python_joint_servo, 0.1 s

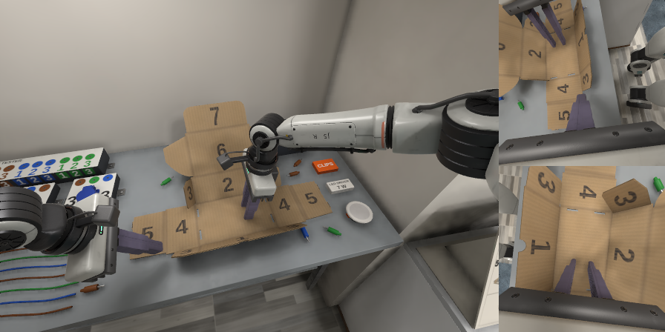R joints 88 11 -112 73 -78 61 -43, 498 -1 17, -3 17 -99, 98 19 0, 30. L joints 60 75 -80 134 68 -56 -16, 368 199 70, 26 -35 -90, -95 -25 -18, 0. Torso joints 375. Base. Camera 149 -1 545, 70 -1 -72, -2 -100 0
right.servo_j([1.535, 0.189, -1.953, 1.274, -1.360, 1.058, -0.745])
right.gripper.move(0.030)
left.servo_j([1.039, 1.314, -1.392, 2.343, 1.184, -0.973, -0.287])
left.gripper.move(0.000)
torso.move(0.375)
base.move(0.000, 0.000, 0.000)

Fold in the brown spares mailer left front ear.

right.servo_j([1.522, 0.184, -1.960, 1.266, -1.366, 1.048, -0.747])
left.servo_j([0.986, 1.324, -1.414, 2.451, 1.058, -0.981, -0.162])
